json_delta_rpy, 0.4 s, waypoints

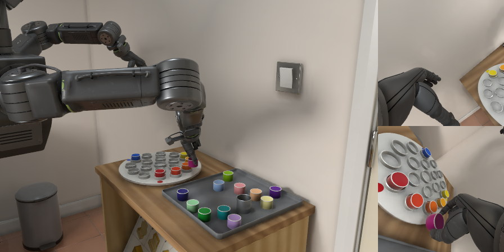R 566 -104 69, 30 -10 -95, 31 95 -1, 18, tips 13 18 104, 14 60 105, 6 38 53, -8 34 48, -18 34 44. L 536 216 304, 0 0 -100, -100 0 0, 81, tips 13 10 103, 18 -89 104, 3 -90 105, -11 -90 102, -24 -88 86. Base. Camera -52 -960 481, 55 79 -27, 82 -58 -1

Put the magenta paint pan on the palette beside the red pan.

{"right": {"position": {"x": -95.5, "y": 55.4, "z": 0.0}, "rotation": {"roll": 0.3, "pitch": 0.3, "yaw": 21.6}, "grip": 0.04, "thumb": {"thumb_x": 0.9, "thumb_y": 11.6, "thumb_z": -2.7}, "index": {"index_x": 1.1, "index_y": -11.4, "index_z": -2.6}, "middle": {"middle_x": 0.0, "middle_y": -0.1, "middle_z": 0.0}, "ring": {"ring_x": -0.1, "ring_y": 0.0, "ring_z": -0.1}, "little": {"little_x": 0.4, "little_y": -0.5, "little_z": 0.4}}, "left": {"position": {"x": -0.2, "y": -0.1, "z": 0.2}, "rotation": {"roll": 0.0, "pitch": -0.1, "yaw": 0.0}}, "base": {"forward": 0.1, "left": 0.0, "turn_left": 0.0}}
